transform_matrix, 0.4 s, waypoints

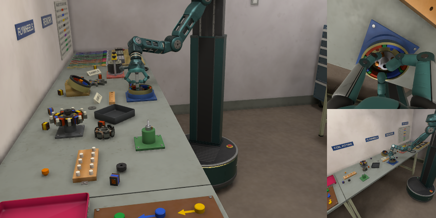R 553 -231 842, 0 0 -100, -89 -46 0, 15, tips 0 -8 157, 17 10 113, -17 10 112. Base. Camera 2051 520 1321, -87 -35 -34, -36 93 -2
matrix: 0.460 -0.888 0.003 0.553 -0.888 -0.460 -0.002 -0.231 0.003 -0.002 -1.000 0.842; gripper: 0.015; thumb: 0.000 -0.008 0.157; index: 0.017 0.010 0.113; middle: -0.017 0.010 0.112
base: 0.000 0.000 0.000

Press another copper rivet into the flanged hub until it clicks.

matrix: 0.542 -0.840 0.005 0.539 -0.840 -0.542 -0.003 -0.203 0.005 -0.002 -1.000 0.846; gripper: 0.010; thumb: 0.000 -0.002 0.153
base: 0.000 0.000 0.001
